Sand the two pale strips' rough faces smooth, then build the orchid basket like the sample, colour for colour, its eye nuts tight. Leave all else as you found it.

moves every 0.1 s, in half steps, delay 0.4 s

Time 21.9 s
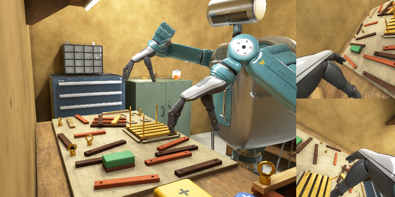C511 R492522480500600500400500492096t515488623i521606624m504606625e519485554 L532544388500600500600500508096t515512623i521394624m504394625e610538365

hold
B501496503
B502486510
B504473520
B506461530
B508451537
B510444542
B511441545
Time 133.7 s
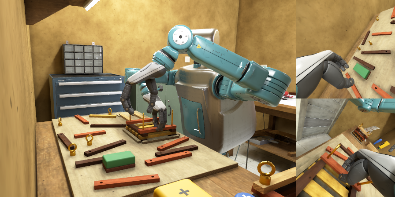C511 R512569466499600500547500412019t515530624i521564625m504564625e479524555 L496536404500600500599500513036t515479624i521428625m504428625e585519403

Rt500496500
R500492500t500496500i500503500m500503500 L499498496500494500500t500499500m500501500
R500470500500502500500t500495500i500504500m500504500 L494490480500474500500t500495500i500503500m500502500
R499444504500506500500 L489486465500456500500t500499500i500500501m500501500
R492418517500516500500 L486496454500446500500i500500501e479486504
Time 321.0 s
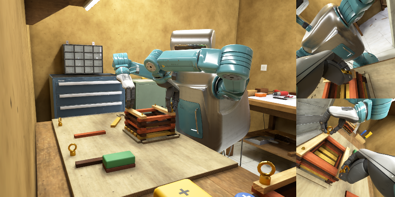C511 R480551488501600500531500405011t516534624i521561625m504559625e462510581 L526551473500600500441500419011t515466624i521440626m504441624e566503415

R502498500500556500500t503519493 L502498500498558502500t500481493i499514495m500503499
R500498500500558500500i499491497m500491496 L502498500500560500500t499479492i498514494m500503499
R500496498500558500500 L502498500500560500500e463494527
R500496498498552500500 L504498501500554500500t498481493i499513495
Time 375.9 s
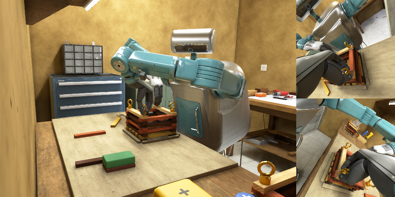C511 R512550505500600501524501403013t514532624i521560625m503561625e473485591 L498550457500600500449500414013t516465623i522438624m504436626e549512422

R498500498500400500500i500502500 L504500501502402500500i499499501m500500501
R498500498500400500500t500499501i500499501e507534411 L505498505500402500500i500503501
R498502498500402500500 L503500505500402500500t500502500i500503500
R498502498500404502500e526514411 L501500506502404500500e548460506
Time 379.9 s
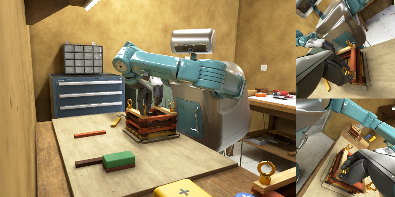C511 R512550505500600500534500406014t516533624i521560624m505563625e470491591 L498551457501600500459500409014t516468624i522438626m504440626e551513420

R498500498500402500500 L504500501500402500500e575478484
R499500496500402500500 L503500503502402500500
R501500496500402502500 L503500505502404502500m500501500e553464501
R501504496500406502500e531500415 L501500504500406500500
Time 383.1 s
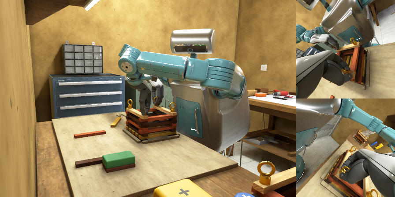C511 R511551505499600500539500408010t514535624i522560625m504560624e469492590 L498551457499600501464500407010t516463623i521439625m504438625e555512418

R498498502500468500500t500499500i500502500m500502500e462554506 L501498496500468500500t500500499i500497500m500498500e524494485
R495502503500442500500t500499500i500502500m500503500 L499500496500442500500t500501500i500497500m500497500
R495502503500424500500t500498500i500502500m500503500 L501500496500422500500t500502500i500497500m500497500
R496500501502414500500t501492500i500507500m500508501 L502500498500412500500t500509501i500492500m500493499e575494459
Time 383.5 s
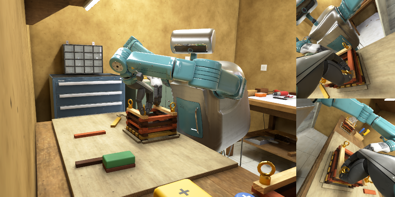C511 R512550504499600500511500401012t514533624i522561625m504559624e477481590 L498551457500600500438500422012t516465623i521439625m504439625e546513423

R496500499502406500500t501491500i499509499m500508501 L502500498500406500500t499510501i500491500m500492499
R498502500500402500500i499508499m500507500 L504500501500402500500t499508501m500495499e585488468
R498502498500402500500t501496500i500502500m500503500 L503500503502402500500t499505500i500499500m500499500
R498500498500402500500e505536413 L503498505502402500500t500503500e579478485
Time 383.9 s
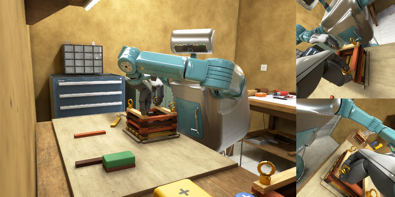C511 R511550505499600500552500415018t514531624i522565626m504563624e467495590 L498551456500600500478500403018t516467623i521435625m504434626e554512418

R499500496500400500500 L503500505502402500500
R498502498500402500500i500499500e522518409 L503500505502402500500
R500504498500406502500e529504416 L501500506502406500500
R502502498500410502500t500503500i500498500m500498500e536490422 L500500508500410500500t500499500i500501500m500502500
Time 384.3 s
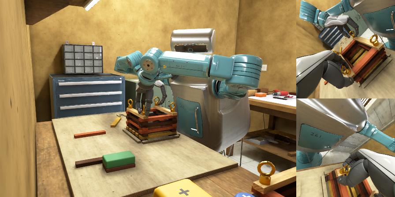C511 R510550505500600500595500469034t515523624i521573625m504571625e463510577 L498551457500600499546499411034t515476624i521428625m504428625e571510411

R504500501502420502500t500508500i500493500m500492500 L497500505500418500500t500493500i500507500m500507500
R503500503502434502500t500512500i500488500m500488500 L495498503502432502500t500489500i500511500m500512500e482476515
R502502502500458502500t500511500i500488500m500489500 L495500503502458502500t500489500i500511500m500512500
Rt500503499i499498499m500499499 L498500502t500499500i500501500m501500500
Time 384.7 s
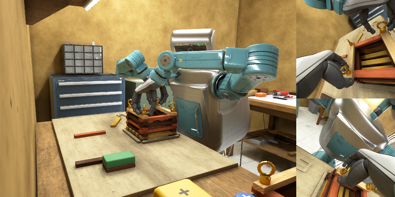C511 R510551504501600500593499538034t515523624i522572625m504571625e467515559 L499551458501600500592499462034t515477624i521429625m504428625e583503411

Rt500507497i499496498m500498498 L500500500500496500500t500497499i499502499m500499499
Rt501513495i499494497m500497498 Lt501492497i499505498m500501498
Rt501510497i500494498 Lt501487496i499510497m500506498
R502498500500502500500t500508498i500496499 L500498500500502500500t500494499i500506499m500503500
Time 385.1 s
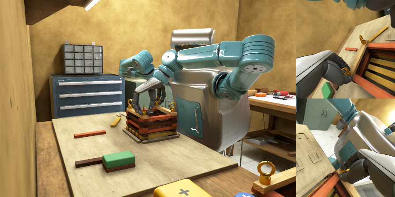C511 R511551504500600500570500571012t515533625i522560626m504560626e472514548 L498551459500600500600500501013t515467624i521439626m504440626e581497414

R500498500500520500500t500507498i500497499m500498499 L502498498500520500500t500497499i500504499
R500500500500544500500 L505500497500544500500t500495499
R500500500500564500500m500497499e475492548 L505500497500564498500t500494498i500506498m500502499
R500500500500576500500 L503500497500578498500t500493498i500508498m500503499
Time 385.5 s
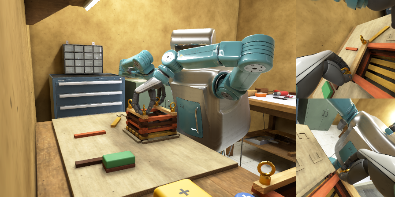C511 R511551505500600500570500571010t516534623i521559624m504560624e472514548 L498551459500600500600500502011t516465623i521439625m504440624e581497414

R500498500500584500500 L503500497500584500500t500493498i499510497
R500500502500586500500t502508498i499495499m501495499e475486578 L501500496502586500500t499492497m501504498
R500500502498586500500t502509497i499494498m501495498 L501500496502586500500
R502498500498584500500t502510497i499493498m501494498e486476581 L499500496500586500500
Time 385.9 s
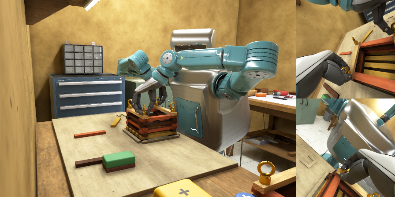C511 R511551505499600500590500543011t515535623i521559624m504561625e469514554 L499551458501600500595499468010t516464623i521438625m504440625e583501412

R502500500500584500500 L499500496500586500500t499493498
R500500500500586500500e504456573 L499500496500586500500e433510518
R500498500498586500500 L499500496500586500500
R502498500498586500500e526430557 L497500497500586500500
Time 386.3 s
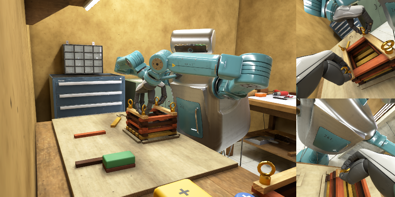C511 R511551505499600500598501482010t515535623i521560625m504561625e464511570 L499551458500600500558500419009t516463623i521439625m504439625e577509410

R502500498500584500500 L497500497500586498500
R502498498500584500500 L498500500500584500500e427502541
R502498498498574500500 L500500502500574500500
R503498497498560500500t501508498i500495498m500495498e545438500 L502498502498560500500t499494498i500508497
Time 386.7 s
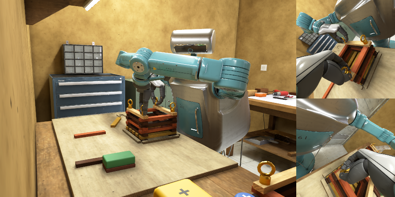C511 R512551505500600501570500428010t515535623i521559625m505561625e464502584 L498551457500600500500500400009t516463623i521439625m504439625e564512413

R503498497500536500500t500503499i500498499m500498499e518476494 L500498502498536500500t500497499i500502499m500501499
R502496498500512500500t500500499i500501500m500501500e495506495 L500496502500510500500t500499499i500498500m500499500
R500496502500480500500t500500499i500502500m500502500e469542503 L500496500500478500500t500500499i500497500m500498500
R497498503500452500500t501499500i500503500m500502500 L500498498500450500500t500501499i500497500m500498500
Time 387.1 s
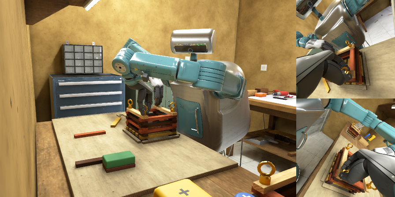C511 R512551505500600500521500402010t515535623i521559625m505561625e474484591 L498551457501600501446501416009t516464623i521440625m504440625e549513421

R495502503502430500500t501499500i500503500m500502500 L501500496500430500500t500501500i500497500m500498500e555494463
R495502503502418500500t500495501i500505501m500505500 L501500496500416500500t500505500i500495500m500495500
R496500501500408500500t500491501i500509501m500508500 L503500497500408500500t499510501i500493500m500492500
R496500499500404500500 L504500499500404500500t499509501m500492500e588492462
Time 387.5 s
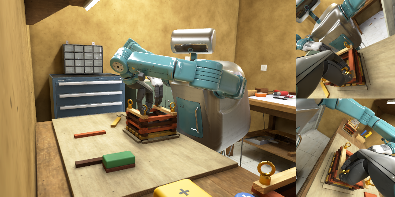C511 R512550505500600500521500402014t515533623i521560624m504563625e474484590 L498551457501600500446501416013t516466623i521437625m504438625e547513423

R498502498500402500500e488558426 L504500501500402500500t499507501m500496500
R498500498500400500500t500497500 L503498503500402500500
R498500498500400500500e510532410 L503498505500402500500
R497502495500402500500 L503500505500402500500
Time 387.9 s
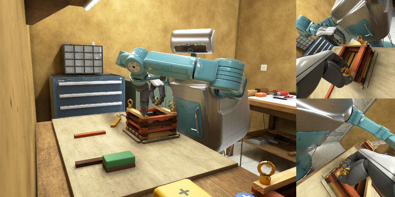C511 R511550505500600501573501432027t515526624i521568625m504569625e464502586 L498551457501600500505500400027t516473623i521431625m504431625e560512415

R499502496500404502500e528508412 L503500505502404502500e544462506
R500502498500408502500e534494419 L501500506502408502500
R502502500500416502500t500506500i500494500m500494500 L497500505502416500500t500494500i500504500m500505500
R502502500500426502500t500512500i500489500m500489500e531496441 L493500505500426500500t500489500i500510500m500510500
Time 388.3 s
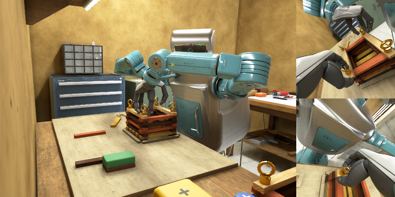C511 R511550505501600500600499497033t515523624i521571625m504571625e463513570 L499551457501600499570499428034t515477624i521429625m504428625e577508410

R500502500500448502500t500512500i500488500m500488500 L493500503500446500500t500488500i500511500m500511500
R500500500502476502500t500502499i500498499m500499499 L498498502500474500500t500498500i500503500m500502500
Rt501505498i500497498m500500499 Lt501496499i500502500m500501500
R500500500500500500500t501510497i500495498m500499499 Lt501491497i500505498m500502499
